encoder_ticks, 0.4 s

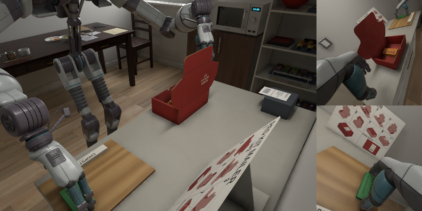R joints 75 61 -67 74 65 -44 19, 817 -544 33, -1 0 -100, 100 -3 -1, 95, tips 21 2 154, 30 116 155, 6 117 155. L joints 50 45 -21 109 59 -80 -3, 697 272 156, 0 1 -100, -82 57 1, 61, tips 21 -18 153, 30 -99 154, 6 -99 154. Torso joints 516. Base. Camera 1247 -659 565, -57 61 -54, 74 67 -2
2898,2739,1284,2891,2793,1545,2263,95,21,2,154,30,116,155,6,117,155,2613,2556,1806,3283,2714,1133,2014,61,21,-18,153,30,-99,154,6,-99,154,516,0,0,2048

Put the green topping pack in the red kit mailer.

2908,2752,1291,2918,2799,1525,2259,80,21,12,154,30,108,156,6,114,155,2612,2557,1807,3284,2715,1134,2014,61,21,-18,153,30,-99,154,6,-99,154,516,0,0,2048
